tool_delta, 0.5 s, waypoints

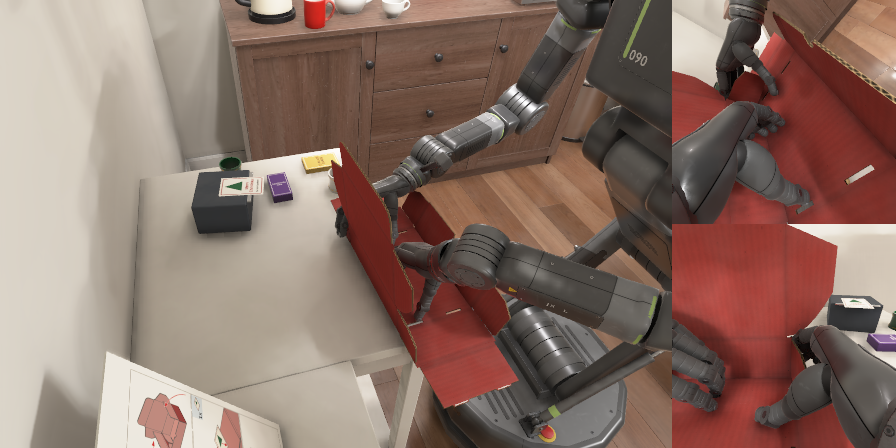R 62 635 650, -23 69 -69, -94 -33 -2, 83, tips 21 -2 125, 20 97 124, 4 95 125, -13 96 122, -28 96 107. L 129 648 524, -26 96 -5, 30 3 -95, 90, tips 15 6 124, 21 -99 125, 4 -98 125, -12 -99 121, -27 -98 106. Base. Camera 1444, 0 68 73, 100 0 0

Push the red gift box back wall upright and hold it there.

R496496504500498498511t480488494i503499501m500500500r500500500l500500500 L508506487495501498475t502485502i502520502m500500500r500500500l500499499 B500500500
